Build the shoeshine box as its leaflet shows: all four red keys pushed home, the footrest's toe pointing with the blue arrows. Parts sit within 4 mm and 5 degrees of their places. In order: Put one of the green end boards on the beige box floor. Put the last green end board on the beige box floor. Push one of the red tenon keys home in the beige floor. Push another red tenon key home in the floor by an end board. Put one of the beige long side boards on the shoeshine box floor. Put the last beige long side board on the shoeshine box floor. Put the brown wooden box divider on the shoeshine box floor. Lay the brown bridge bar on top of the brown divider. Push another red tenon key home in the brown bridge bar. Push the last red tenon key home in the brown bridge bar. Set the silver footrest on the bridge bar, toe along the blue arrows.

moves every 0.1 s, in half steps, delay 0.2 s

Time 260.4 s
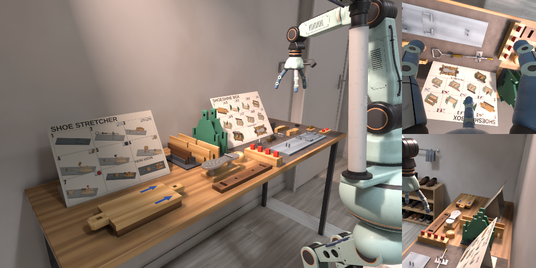C517 R613539584500600501408500460142t500418647i571541647m429541647e657464509

hold
R500494500
R500480500e500482500
R498462501e500462500
R498452504e500452500
R499448503500500500500e500452500
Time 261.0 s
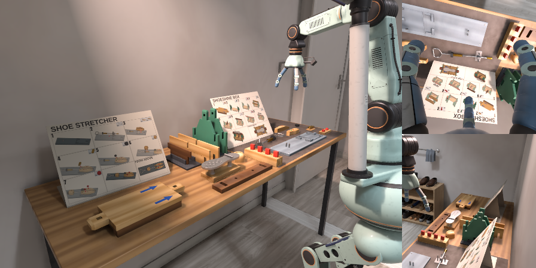C517 R613534583500600501408500460142t500418647i571541647m429541647e657460508

R501450502e501452497
R500460500e500452500
R500474500e498454501
R502488499e498462501
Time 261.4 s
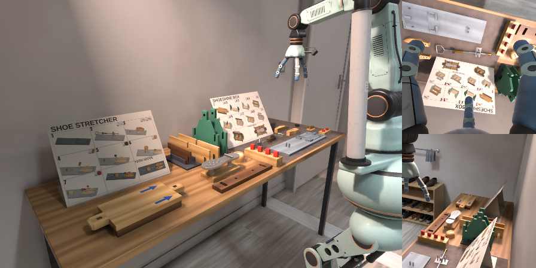C517 R613523584500600501408500460142t500418647i571541647m429541647e657449508

R501500497
hold
hold
hold
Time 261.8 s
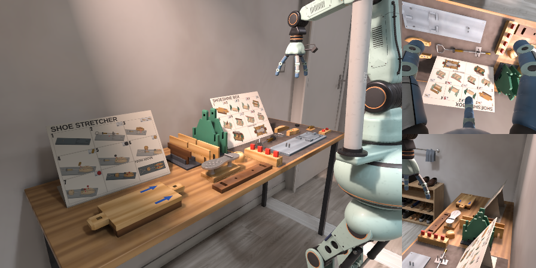C517 R612523584500600500408500460142t500418647i571541647m429541647e657444509

R497500502t500501500i499500500m501500500
R471516499500498500500t500512500i490494500m510494500
R444530492500496500500
R419542486499492498500t500511499i491495499m509495499
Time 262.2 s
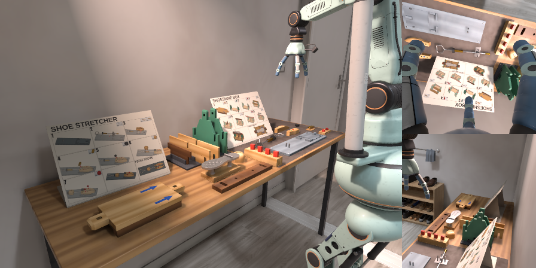C517 R610523583500600501409500459141t500421647i568539647m432539647e656445509

R402550484500486500500t500507499i491495499m509495499
R396554483498482501500t500506500i490495500m510495500
R402550484499482503500t500505500i490494500m510494500
R419542486499488503500t500506500i489494500m511494500
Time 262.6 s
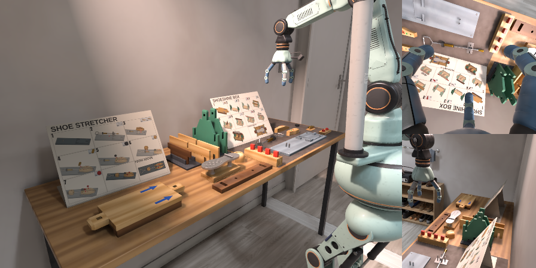C517 R590534580501600500413501451113t500434646i555532646m445532646e647448517

R440530489t500507500i490494500m510494500
R469516495501498502500t500508500i490494500m510494500
Rt500508500i490494500m510494500
R500500500t500508500i490494500m510494500
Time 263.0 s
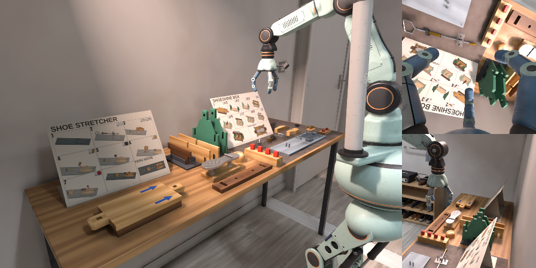C517 R577541578501600500416501446089t500442647i543525647m457525647e638452521

Rt500509500i490494500m510494500
Rt500510500i490494500m510494500
Rt500512500i490494500m510494500 B501501500
Rt500512500i491495500m509495500 B506506500
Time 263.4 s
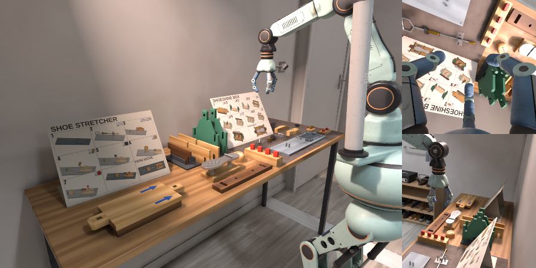C517 R577541578500600500416500446064t500453647i532518647m468518647e639452521

Rt500512500i496497500m504497500 B513514500
Rt500512500i497498500m503498500 B520522500
Rt500502500i496498499m504498499 B525527500
Rt500508497i486492495m513492495 B527530500
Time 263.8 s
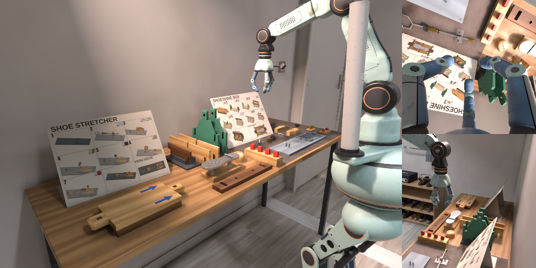C517 R570541580500600501416500446043t500468647i524514647m476514647e632452524

Rt500502500i498499500m502499500 B527531500
Rt500509498i493496497m507496497 B525528500
Rt500499501i506504502m494504502 B521523500
Rt500500501i506503502 B515517500
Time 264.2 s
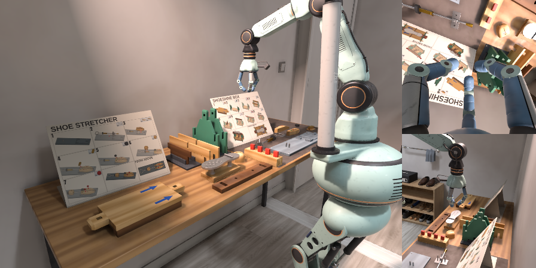C517 R553541586500600500416501446029t500474646i517510645m482510645e615452529

B508509499
Ri503502501m497502501
hold
hold
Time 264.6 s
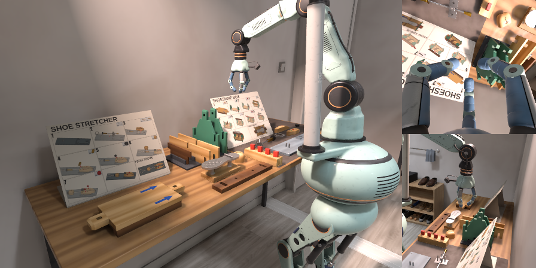C517 R546541588501600500416501446036t500473646i523513647m478513646e608452532

hold
hold
hold
hold
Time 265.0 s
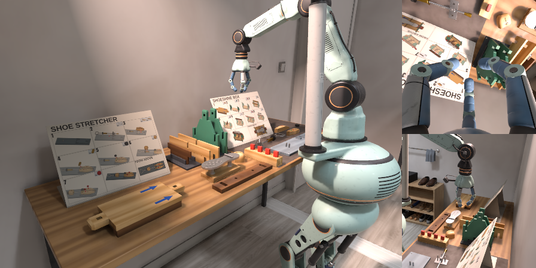C517 R547541588500600500416500446037t500473647i523513647m477513646e609452531

R471514494500498500500
R438528490500494500500
R411542488500484500500
R397548484498478501500
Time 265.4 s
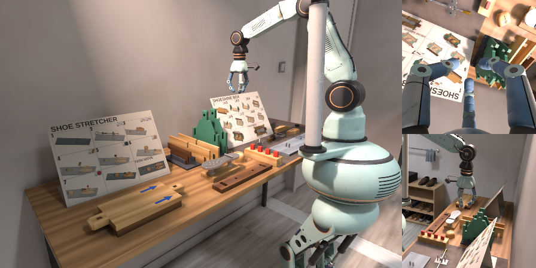C517 R541544587500600500417501444037t500473647i523513647m477513646e604454533

R396552483498482501500
R401554482501488502500
R422548486501494502500
R443538490
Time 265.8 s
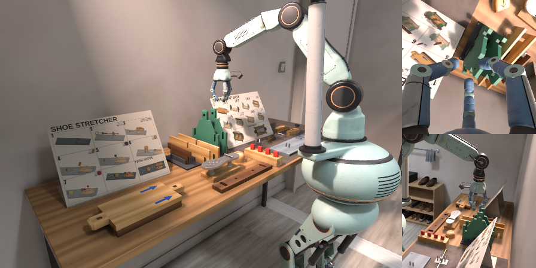C517 R519555583501600500425501434037t500473647i523513647m477513646e588465538

R471520494
hold
R500500500
hold
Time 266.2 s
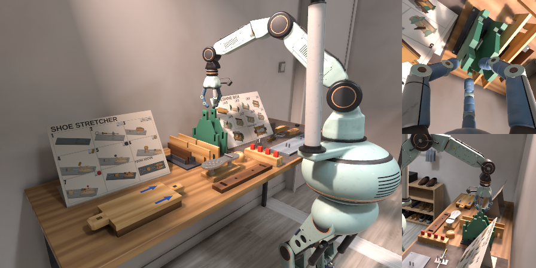C517 R511561582501600500426500433037t500473647i523513647m477513646e582470539

R500504500
R501520497501500502500
R502540496502500503500
R501554497
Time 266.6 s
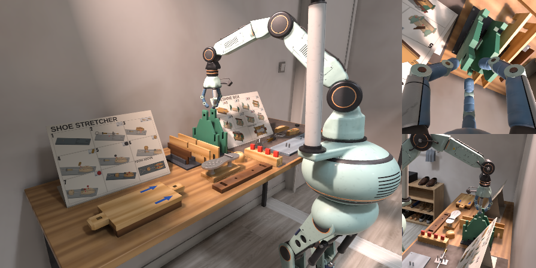C517 R511563582500600500426500433037t500473647i523513647m477513646e582470540

R500562500
R498566501
R498562501
R500548500
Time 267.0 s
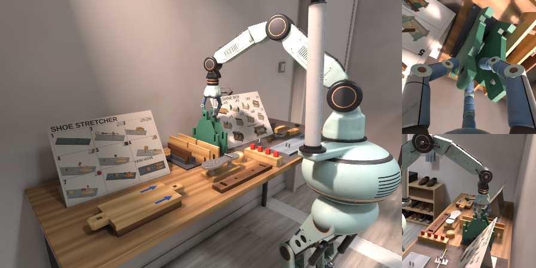C517 R511576581499600501426500433037t500474647i523513647m477513646e579474541

R500534500
R500518500
hold
hold
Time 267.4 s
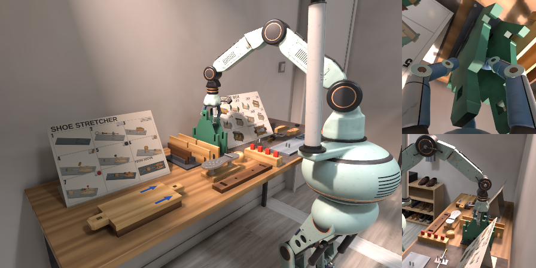C517 R511584581499600501426500433037t500473647i523513647m477513646e577477543

R500500500t500505500i496497500m504498500
hold
Rt500505500i496497500m504498500
Rt500505500i496497500m504498500
Rt500505500i496498500m504498500
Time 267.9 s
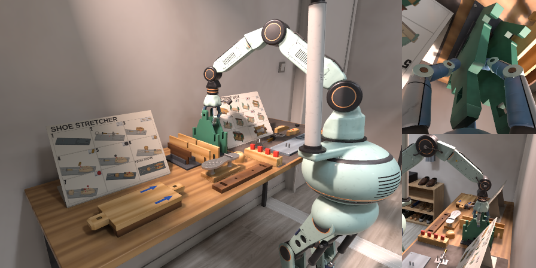C517 R511584581499600501426500433029t500478647i520511647m480512646e577477543

Rt500505500i495498500m504497500
Rt500501500i495498500m504497500
Rt500499500i500500499m504497500
Rm504497500
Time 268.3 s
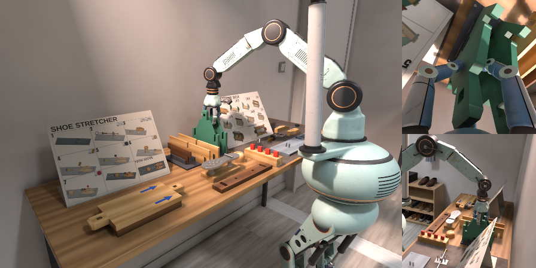C517 R511584581499600501426500433021t500482647i516510647m484510647e577477543

Ri502500500m505497500
Rm505497499
Rm505496499
Rm505496499
